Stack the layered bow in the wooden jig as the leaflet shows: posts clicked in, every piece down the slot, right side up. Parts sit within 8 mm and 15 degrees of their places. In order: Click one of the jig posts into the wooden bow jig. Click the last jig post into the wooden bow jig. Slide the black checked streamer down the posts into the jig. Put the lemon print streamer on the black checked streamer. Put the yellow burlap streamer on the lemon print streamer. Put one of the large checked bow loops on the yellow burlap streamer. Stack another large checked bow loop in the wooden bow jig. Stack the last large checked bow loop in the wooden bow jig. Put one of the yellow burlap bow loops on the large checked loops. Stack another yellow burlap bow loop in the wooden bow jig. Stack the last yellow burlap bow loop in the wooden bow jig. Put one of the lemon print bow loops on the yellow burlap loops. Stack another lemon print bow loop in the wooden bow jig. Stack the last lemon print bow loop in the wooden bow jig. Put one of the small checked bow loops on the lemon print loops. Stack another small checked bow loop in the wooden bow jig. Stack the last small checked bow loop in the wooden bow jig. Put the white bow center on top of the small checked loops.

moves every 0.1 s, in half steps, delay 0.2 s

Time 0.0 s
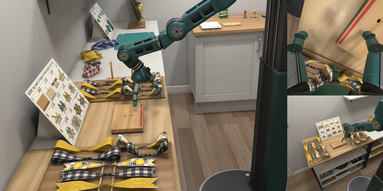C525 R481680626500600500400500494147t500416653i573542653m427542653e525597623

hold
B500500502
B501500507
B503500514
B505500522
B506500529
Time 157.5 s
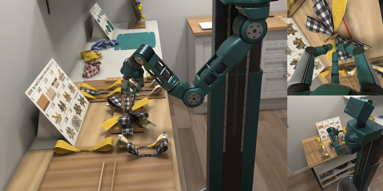C525 R469655589482596523549529418016t500483653i514508652m485508652e534651566

B443500502
B438500502
B434500502
B433500503
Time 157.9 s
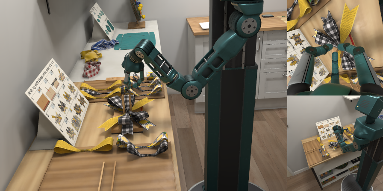C525 R469655610482596522550528418016t500483653i514508652m485508652e535651585

B434500503
B438500502
B443500502
B451500502
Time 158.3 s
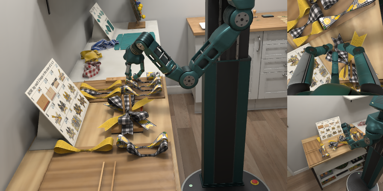C525 R469655637482596522550528418016t500483653i514508652m485508652e535651613

B460500502
B470500501
B482500500
hold
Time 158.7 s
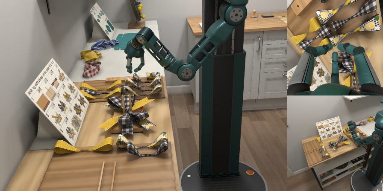C525 R469655658482596522551528418016t500483653i514508652m485508652e535651634

hold
hold
hold
hold
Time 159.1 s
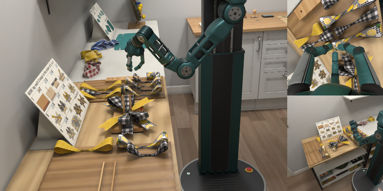C525 R469655662482596522551528418016t500483653i514508652m485508652e535651639

R486500498493506509500
R467502489482512522500
R445500479472520534500
R429496475463528545500
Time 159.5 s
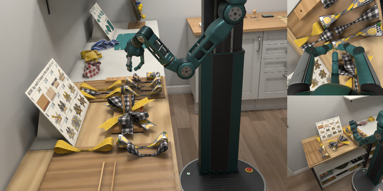C525 R468655662480596520549528417016t500483653i514508652m486508652e535651639

R421490475456534550500
R420484481453534551500t500499500m499500501
R423476486452536551500
R427472489450536551500i501500500
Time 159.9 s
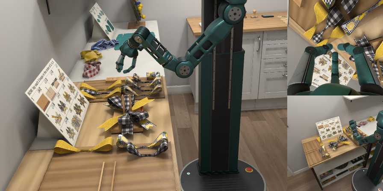C525 R453654656454589503525516404016t500483653i514508652m486508652e533650640

R432468493448536549500
R437466502446538546500
R444464511447538544500
R449464516447538542500
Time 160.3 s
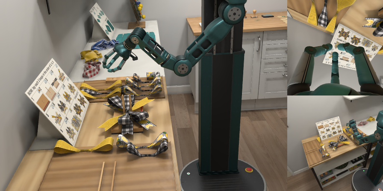C525 R437648653425565490498483401018t500482653i515508652m485509653e531648642

R456464521445540540500
R461466528443540538500
R468470535443540538500
R473474540442540535500
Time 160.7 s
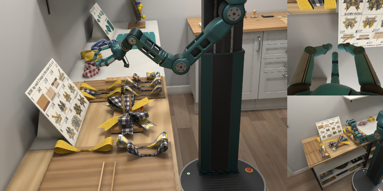C525 R425639657407535495483444419018t500482653i515509652m485509653e530647644

R479480545442540533500
R484484548440542531500
R490492551441542529500
R494498552441542529500
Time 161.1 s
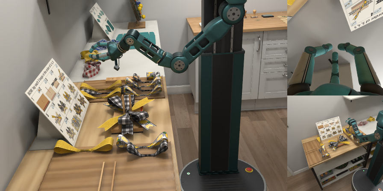C525 R419633666402511514484412455018t500482653i515509652m485509653e529645647

R500506553439544527500
R504512551439544525500
R509520548440544523500
R511528544438544523500
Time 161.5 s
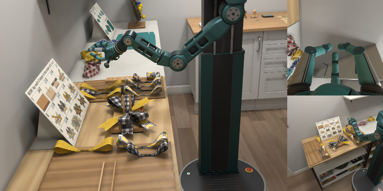C525 R417632677409503541497400501018t500482653i515509652m485509653e527644649

R514534541438544521500
R516540537438544519500
R519544531436544518500
R521548523437544516500
